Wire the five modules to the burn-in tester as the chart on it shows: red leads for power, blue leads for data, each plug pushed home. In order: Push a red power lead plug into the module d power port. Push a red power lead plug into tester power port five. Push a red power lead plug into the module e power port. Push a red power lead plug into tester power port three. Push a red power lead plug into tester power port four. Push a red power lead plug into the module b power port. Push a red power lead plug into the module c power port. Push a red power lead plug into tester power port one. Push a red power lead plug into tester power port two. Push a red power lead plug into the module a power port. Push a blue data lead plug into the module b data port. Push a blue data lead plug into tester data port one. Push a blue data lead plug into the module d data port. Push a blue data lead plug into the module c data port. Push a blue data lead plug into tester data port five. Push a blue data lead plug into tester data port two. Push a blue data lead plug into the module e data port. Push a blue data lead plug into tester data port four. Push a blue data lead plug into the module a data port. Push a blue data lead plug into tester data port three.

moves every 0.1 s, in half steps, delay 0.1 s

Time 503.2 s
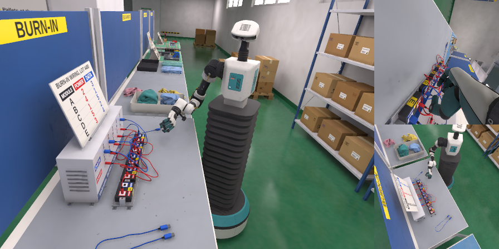C526 R467671564421556475535509407013t517527607i518567608m506543574r490540566l479539560e526656668

R503528524544512458500
R503526536546512452500
R503524545546512450500
R500518550544512449500
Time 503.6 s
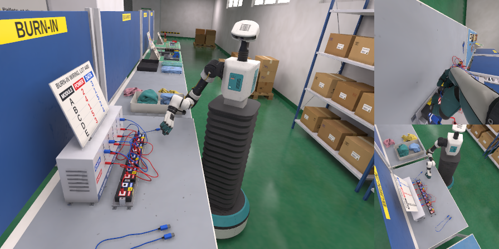C526 R468677570437578498534525409013t517527607i518567608m506543574r490540566l479539560e516654664

R496516553542512448500
R491512554537510445500
R485510556533510443500
R477506558526512439500
